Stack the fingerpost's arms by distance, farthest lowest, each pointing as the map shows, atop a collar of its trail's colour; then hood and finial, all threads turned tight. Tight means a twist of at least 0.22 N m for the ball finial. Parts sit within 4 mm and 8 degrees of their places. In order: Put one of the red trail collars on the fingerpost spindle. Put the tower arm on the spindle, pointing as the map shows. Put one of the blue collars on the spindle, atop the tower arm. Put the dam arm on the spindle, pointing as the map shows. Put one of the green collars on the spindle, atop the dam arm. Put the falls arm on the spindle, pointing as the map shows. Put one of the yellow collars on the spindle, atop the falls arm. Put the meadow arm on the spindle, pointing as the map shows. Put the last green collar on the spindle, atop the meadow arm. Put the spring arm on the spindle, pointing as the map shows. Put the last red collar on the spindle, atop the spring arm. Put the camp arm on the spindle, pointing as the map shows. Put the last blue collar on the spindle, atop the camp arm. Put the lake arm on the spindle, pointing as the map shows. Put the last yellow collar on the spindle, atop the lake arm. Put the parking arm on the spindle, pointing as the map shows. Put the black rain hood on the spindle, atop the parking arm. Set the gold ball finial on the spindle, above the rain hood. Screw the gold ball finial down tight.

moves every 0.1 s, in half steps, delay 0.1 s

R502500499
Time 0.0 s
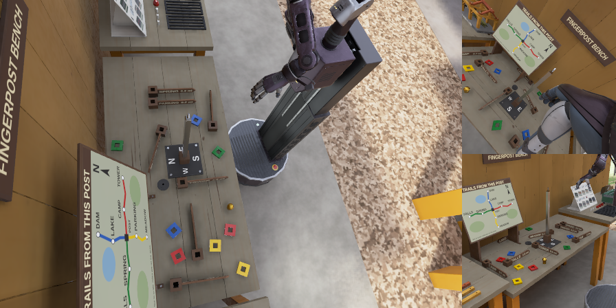C566 R574697386500600500406500467081t513490603i518589604m503590605r489590602l476588586e574622451

R502502499499502498500
R505506496495506491500
R511514494491514479500
R517522489485524466500e477514503
R522528482477534452500e470518504
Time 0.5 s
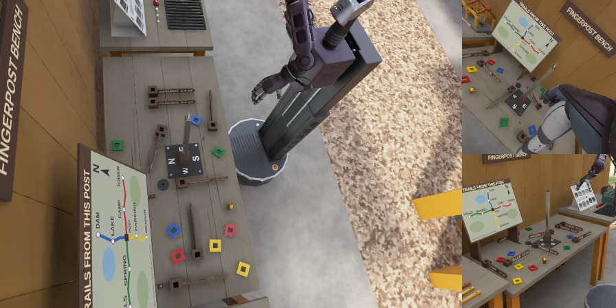C566 R576699385510599495404508473081t513490603i518589604m503590605r489590602l476588586e572623451

R527530476472548437500e459526507
R530528470471562426500e449534508
R529524463471576413500e442544508
R525518454472590402500e436554510
R510512448477604392500e436562513
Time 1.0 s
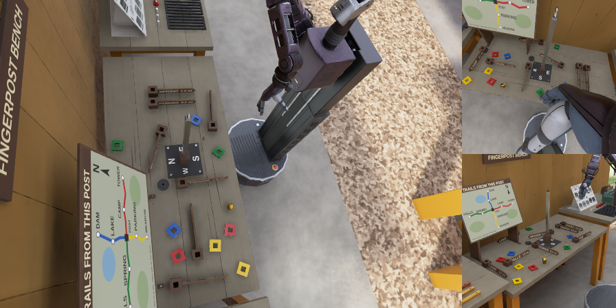C566 R584705377553571454425565513081t513490603i518589604m503590605r489590602l476588586e562631452

R493508444484616382500e436572516
R467508444492624373500
R442516447500632364500
R414530454506636358500
R392550469512638353500
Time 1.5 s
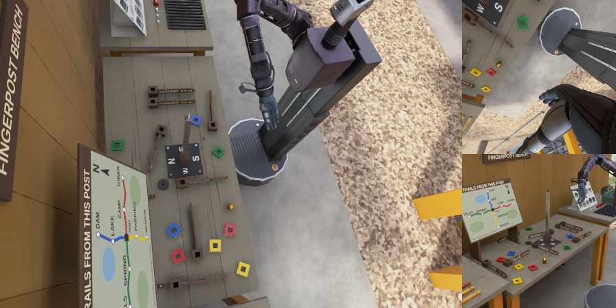C566 R576707361515518403551583523081t513490603i518589604m503590605r489590602l476588586e545649456

R377576489515638354500
R371602512515638354500e466604531
R373626534515638359500
R386642556511634367500e482598538
R402656579511630380500e489594537
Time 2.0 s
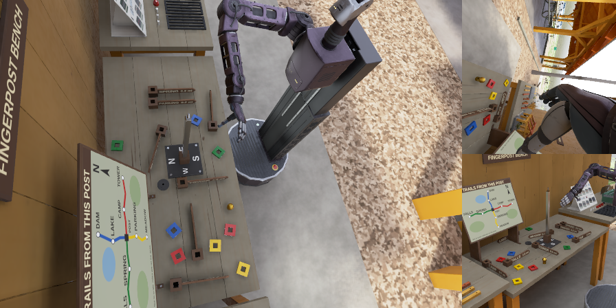C566 R542732364452562438569482429081t513490603i518589604m503590605r489590602l476588586e535675463

R422662597511628393500e496588537
R443658608511622409500e502582534
R466646613509612426500e506568529
R481628613509600441500e509560526
R495610605512586454500e509548524
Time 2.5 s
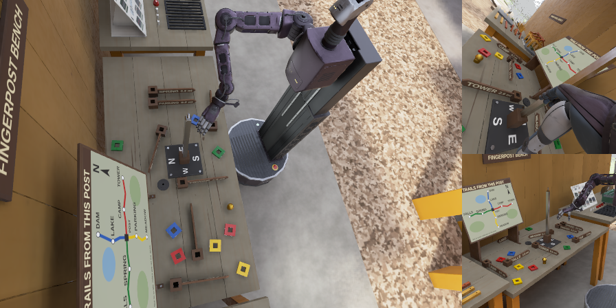C566 R526773391484597485450478416081t513490603i518589604m503590605r489590602l476588586e534697473

R503590593511572466500e509542521
R509568575510556477500e508532516
R509546552509540485500e506522511
R506524529507522492500e504512505
Re501504502
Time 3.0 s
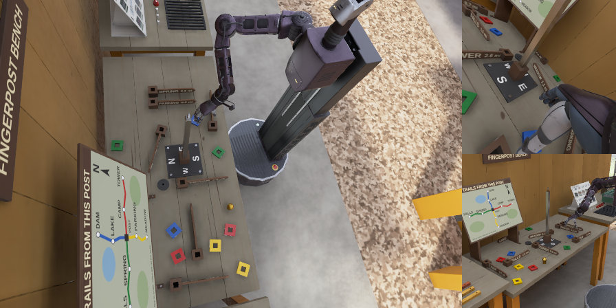C566 R527792411504600496412501453081t513490603i518589604m503590605r489590602l476588586e537707478

hold
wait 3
R503498497
R505498496
hold
R503498497
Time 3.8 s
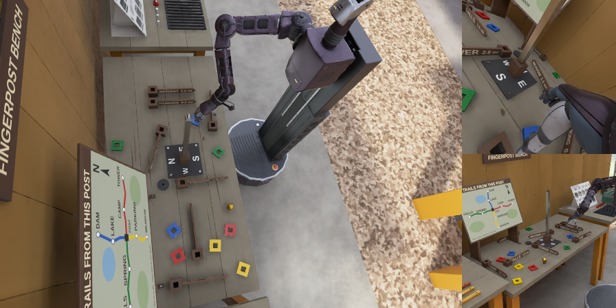C566 R527792412504600497411502454081t513490603i518589604m503590605r489590602l476588586e537707478

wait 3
Rr500498500
Ri501500500m501500500r500479500l501492504
Ri502500500r501453487l503466504
Rm502500500r502449465l506447487
Rr502466457l505455465
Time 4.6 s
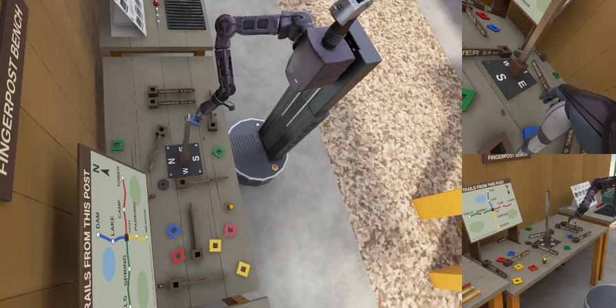C566 R528792412504600497411502454081t513490603i519589604m504590605r490556598l478567592e537707478

Rr501487469l503477462
Rl500497475
Rr500500497l500500493
R503498497t500506501i500492501m500493500r500501496l500500496
R505494493497500500500t500511501m500489500
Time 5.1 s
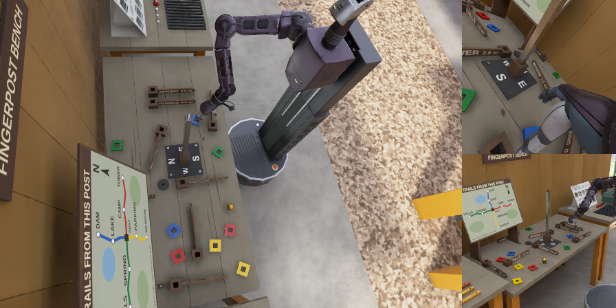C566 R528792412504600497411502454081t513489603i520589604m505590605r491533559l482532552e537707478

R506486488495498497500t500508501m500495500r500500497
R508476478491496495500t500505500i500496500m500495500
R512468470489494493500t500507501i500496501m500497500r500500499
R515466467488494492500t501521501i500489501m500489500r500500498l501501498
R513468469488494492500t500508500i500496500m500497500r500500499l501500500e496484495
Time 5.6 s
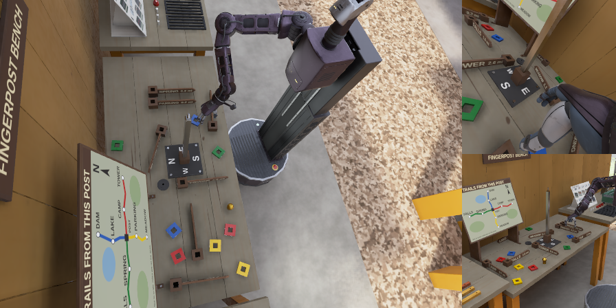C566 R529787407508599490413502451064t513502605i520578606m505579605r491534556l482532550e536706478

R508476478491496495500t500495499i500502499m500501500e496484495
R507486487r500500501e497490497
R505494493499498498500l500500501
hold
hold
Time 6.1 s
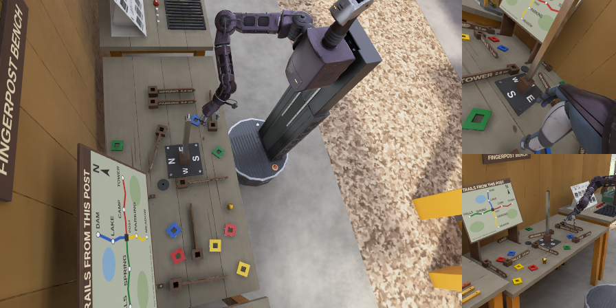C566 R531783402512598485414503448065t513501604i520578605m505578605r491534556l482532550e536703477

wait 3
R503500500
hold
hold
R502500499
B500502500
B502507499
B504514498
B505522497
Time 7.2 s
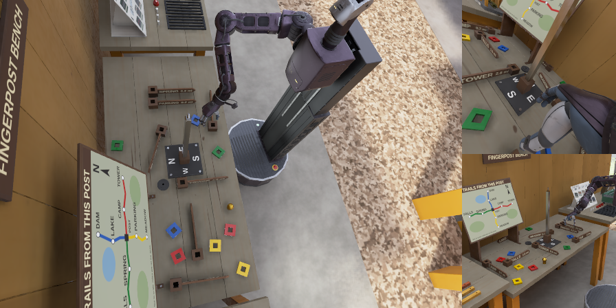C566 R531783402512598485414503448065t513500604i520578605m505578605r491534556l482533550e536703476

B507529496
B509536495
B510542495
B511547494
B513553493
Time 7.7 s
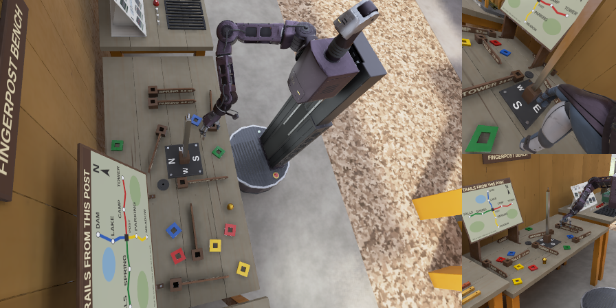C566 R532783387512598485414503450065t513500604i520578605m505578605r491534556l482533550e538703461

B515558492
B515562492
B516565491
B516567491
B517570491
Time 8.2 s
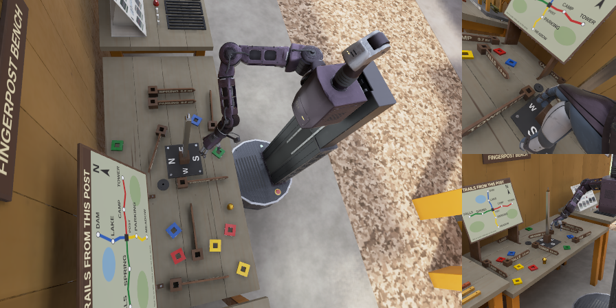C566 R534783358512598485412503452065t513500604i520578605m505578605r491534556l482533550e541703432

B518572491
B518571490
B518572490
B517570491
B517570491
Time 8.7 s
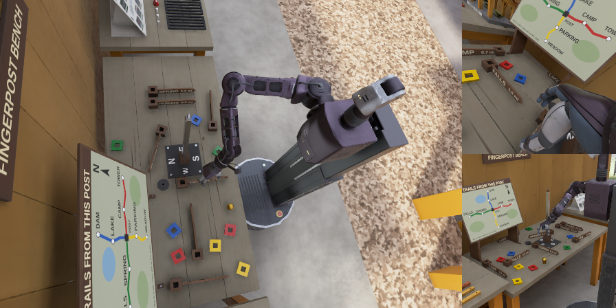C566 R534783323511598485411503455065t513500604i520578605m505578605r491534556l482533550e545703398

B516566491
B515562491
B515559492
B514555493
B512550494
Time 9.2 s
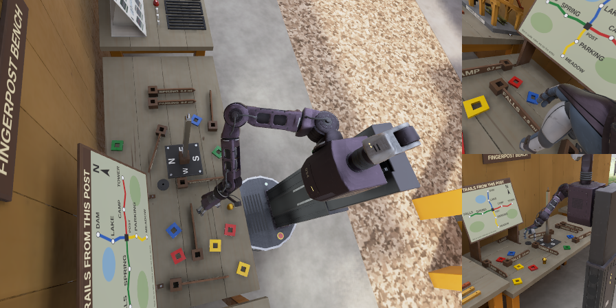C566 R534783291511598484409503458065t513500604i520578605m505578605r491534556l482533550e547703365

B510544494
B509538495
B508532496
B506525497
B504518497
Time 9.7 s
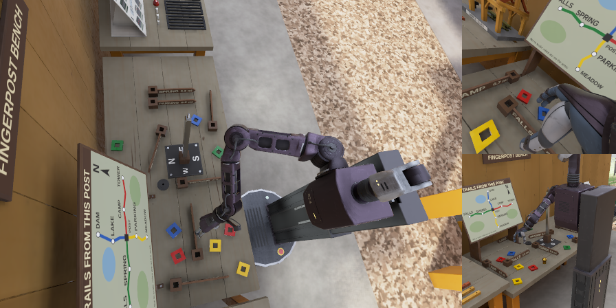C566 R533783270510598484408503460065t513500604i520578605m505578605r491534556l482533550e547703344

B502510498
hold
hold
hold
hold
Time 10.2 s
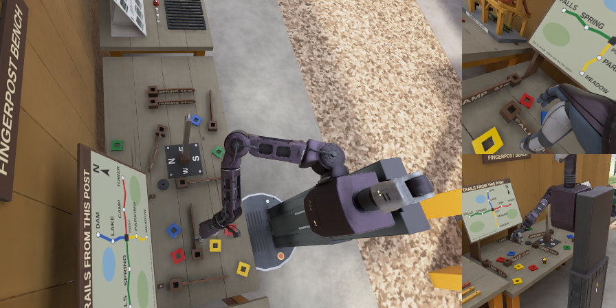C566 R533783266510598484408503461065t513500604i520578605m505578605r491534556l482533550e547703339

hold
hold
R502504499
R502518499e500518500
R502536499e500536500
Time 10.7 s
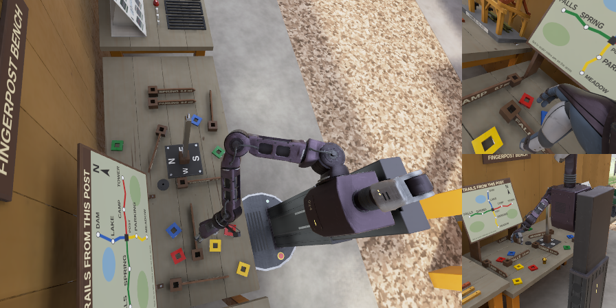C566 R533783266510598484408503460065t513500604i520578605m505578605r491534556l482533550e547703339

R503550497e500550500
R502556499e502556499
R502552499e502552499
R502542499e500544500
R503540497e500542500
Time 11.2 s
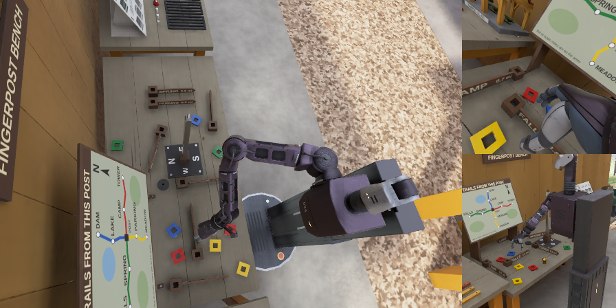C566 R533796266510598484408503461065t513500604i520578605m505578605r491534556l482533550e548715339

R502540499e500542500
R502536499e498538501
R502524499e497528503
hold
hold
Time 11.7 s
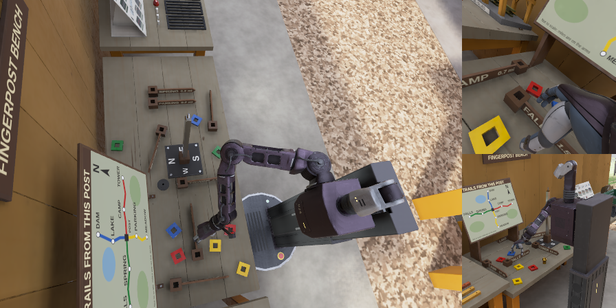C566 R533805266510598484408503460065t513500604i520578605m505578605r491534556l482533550e547724339

hold
hold
hold
R492502493
R479502486497498500500
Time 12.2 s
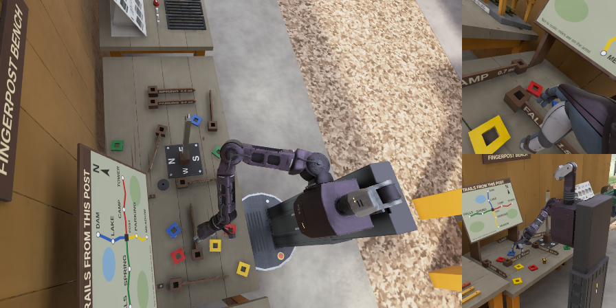C566 R533805266510598484408503461065t513500604i520578605m505578605r491534556l482533550e547725339

R458504477494494499500
R441506468492494499500
R422508458489492499500e492496449
R413512453489492499500
R418514456492492499500
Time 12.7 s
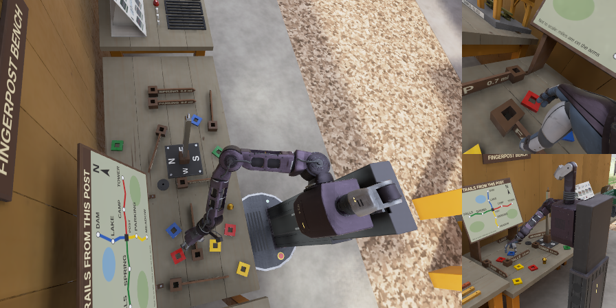C566 R518807258513597478411502455065t513500604i520578605m505578605r491534556l482533550e546724333

R433520462494494499500
R450516471496498501500e504510435
R465514477e508516452
R480510485e506514467
R488508492e505508475
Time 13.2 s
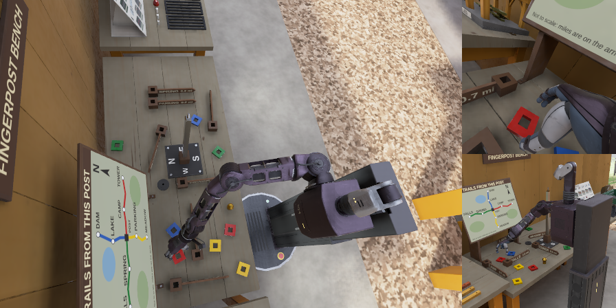C566 R504811250514596474412500452065t513500604i520578605m505578605r491534556l482533550e547725315

R493502495e503504487
Re501502494
hold
hold
hold
R503512500
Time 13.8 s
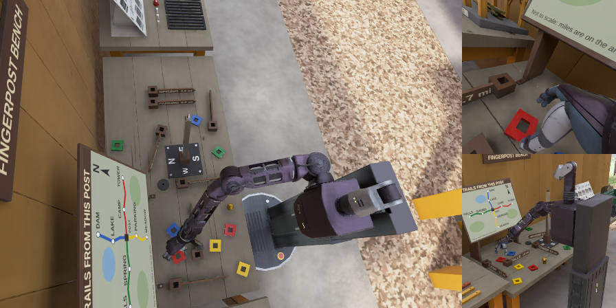C566 R502812249514596474412500453065t513500604i520578605m505578605r491534556l482533550e547726312

R503524500
R502536499
R502538499t500506500i500494500m500495500e514534479
R502534499e514538489
R502528499i500494500m500495500e514538499
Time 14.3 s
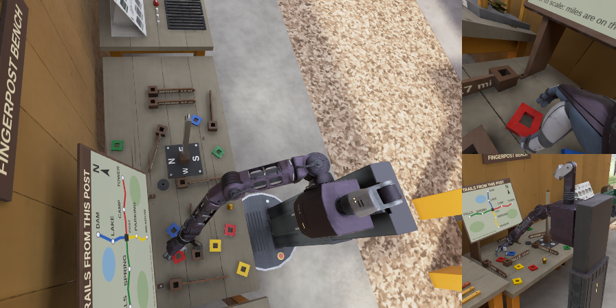C566 R503819249514596474412500453061t513503604i520576605m505576605r491534556l482533550e549731308

R502520499t500505500i500494500m500495500e511532501
R503512500t500505500i500494500m500495500e508522507
Ri500499500m500495500e504512505
Rt499500500m500498500
Rt500508500i500495500m500496499r500500499l500500499
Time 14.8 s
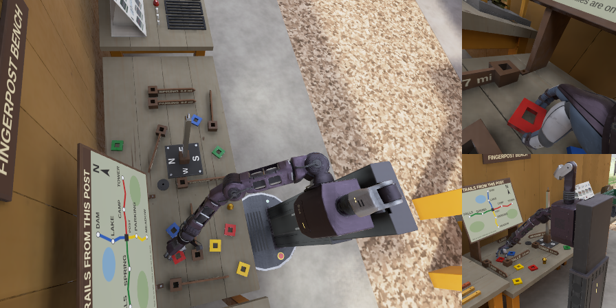C566 R503823249514596474412500453052t513507604i520571605m506571605r491534556l482533550e552738309

Rt500517499i499490500m499492499r500500497l500500498
R503502500t501525496i499487499m499489498l501500498
Rl501501498
Ri499487499m500489498r500500498l501501498
Rm500488498r500500498
Rr500500498l500500498
R502496499
R502484499i499487498r500500498l500500498
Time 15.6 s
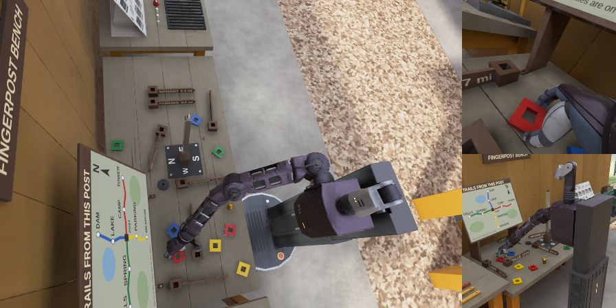C566 R502823249514596474412500453049t513509604i520570606m506570605r492534552l483533546e552738309

R502470499
R501456502
R498440507t502524496m499489498r500501498l500501499e479458540
R493424513500502497500e481458559
R490414523e482452564
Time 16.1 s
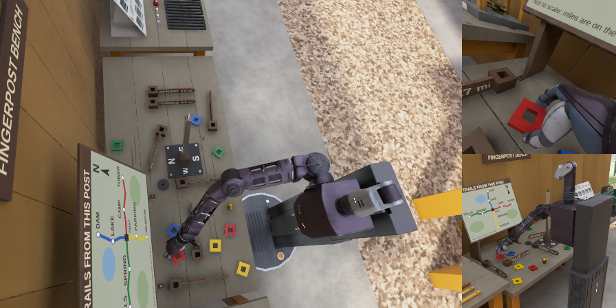C566 R502815250514596475412500453049t513508604i520569605m506570605r492534549l482534544e548730313

R491408533502502496500e486450568
R494406543500504497500e490436570
R499404552500504497500r500501499l500501499
R502402560500504497500
R505404566500504497500
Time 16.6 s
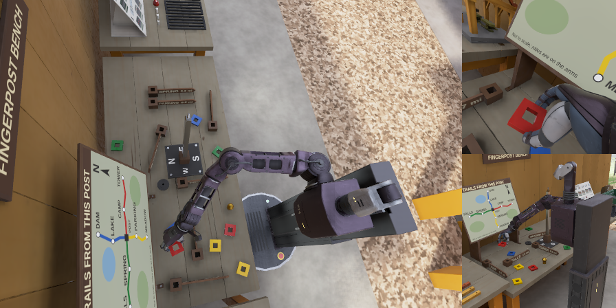C566 R499791259516595474410503455049t513508604i520569605m505570605r492535548l482535544e545716330

R507406569499504498500
R508406571500504500500e523436576
R508406571502506499500e530436571
R508410571502506499500e535448572
R508410573e540456571
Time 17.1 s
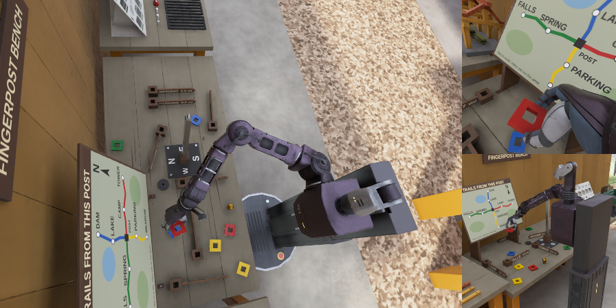C566 R500767277515595474409503459049t513508604i520569605m505570605r492535547l482535543e549699350

R508410573499504498500e543462568
R508410573499506498500
R508410573500506500500
R509412575500506500500
R511412574500504500500
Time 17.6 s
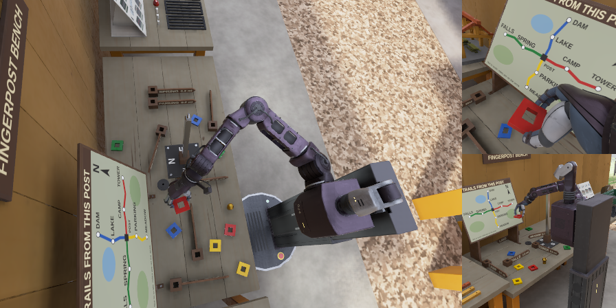C566 R501744296514595472407503464049t513508604i520569605m505570605r492535547l482535543e560690367

R509410575500506500500
R508412573503506500500e543484537
R508412576503506500500e541482531
R508414576500508500500e538486528
R509416578500508500500e536490525
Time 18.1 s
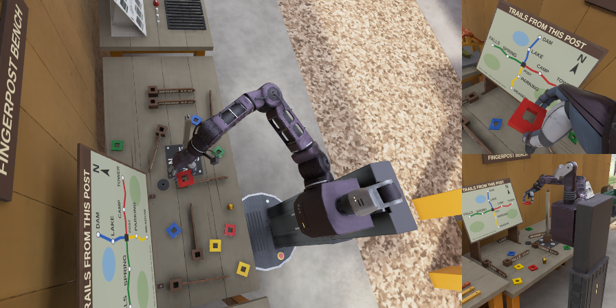C566 R503721316512595472405502469049t513508604i520569605m505570605r492535547l482535543e572686379

R510418579501508502500e533490522
R510422582501510502500e534488519
R508426589501510502500e527488514
R503440596501508502500e526494513
R499456601503508503500
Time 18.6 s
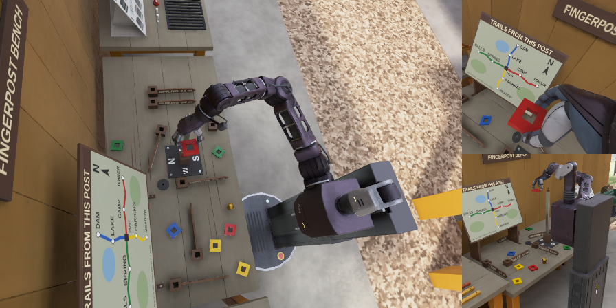C566 R505701338508595471403501476049t513508604i520569605m505570605r492535547l482535543e580683384

R496476596501506502500
R492492586501504502500
R491504569
R493510552
R495508535
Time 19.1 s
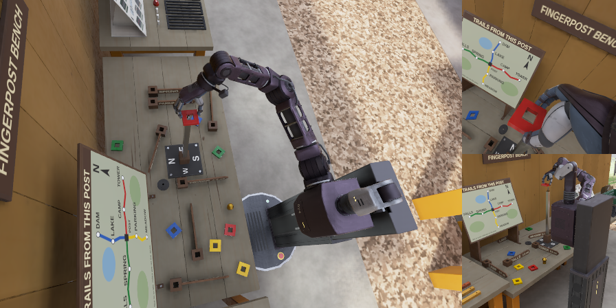C566 R503695362505595471402500481049t513508604i520569605m505570605r492535547l482535543e583684386

R498504520
R499502508
hold
hold
R503498497500502500500
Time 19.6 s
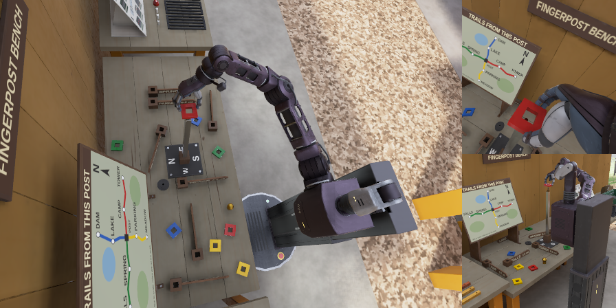C566 R502697367505596471402500481049t513508604i520569605m505570605r492535547l482535543e582685386

hold
hold
R502512496500502503500
R502526493499502506500
R503538495
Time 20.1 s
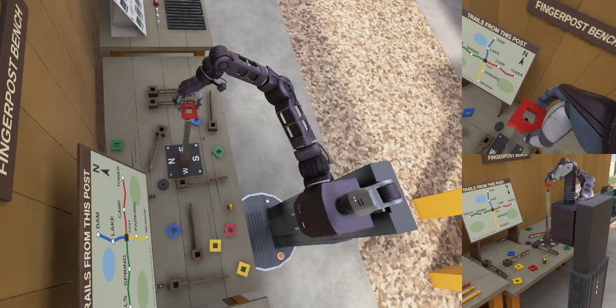C566 R502698367504596471402499482049t513508604i520569605m505570605r492535547l482535543e583686387

R502540496
R500534497
R500522497
R503516497
R503514497
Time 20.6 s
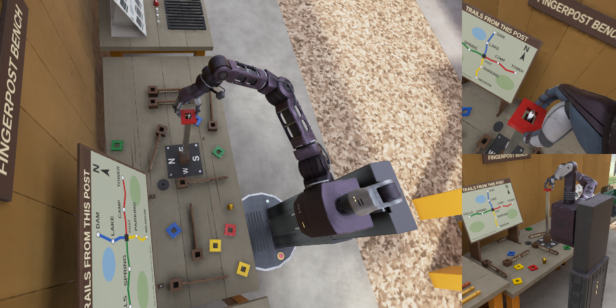C566 R502707367503596471402497482049t513508604i520569605m505570605r492535547l482535543e585691390

R502518499e505504503
R500526497e509504505
R500542497
R502560499
R502582499
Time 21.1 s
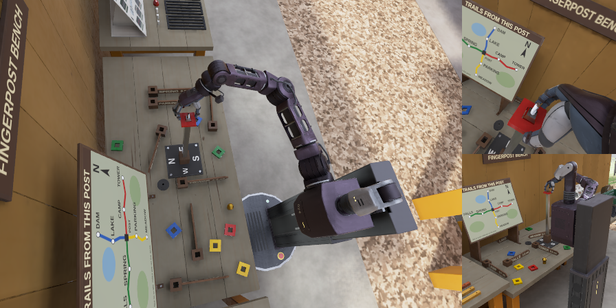C566 R502713367503596471402497482049t513508604i520569605m505570605r492535547l482535543e587693391

R503594497
R503602497
R502604499
R500606497
R500606497
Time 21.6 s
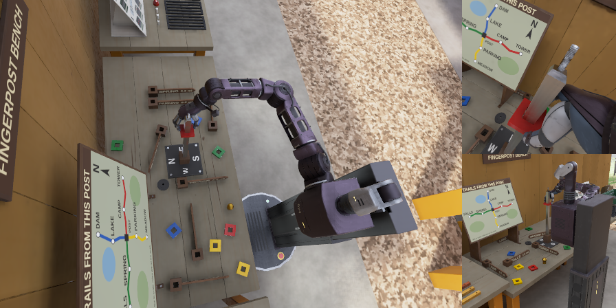C566 R502738367503596471402497482049t513508604i520569605m505570605r492535547l482535543e589702394

R502606499
R502604499
R502606499
R502606499
R503606497
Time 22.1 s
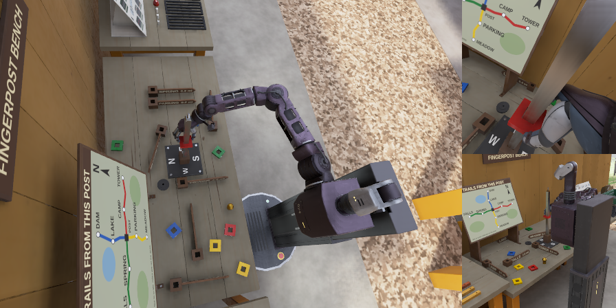C566 R502763367503596471402498482049t513508604i520569605m505570605r492535547l482535543e587707394

R500604497
R502598499
R502588499
R503574497
R502558496
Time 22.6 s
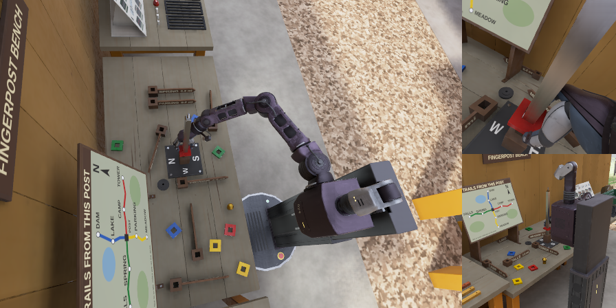C566 R502792367503596470402498482049t513508604i520569605m505570605r492535547l482535543e580716389

R502540499
R502528499t501518498i499491499m500492499
R502518496t500506500i500497500m500497500
R500510497t500499500i500501500m500501500e503516497
Rt500497500i500503500m500503500
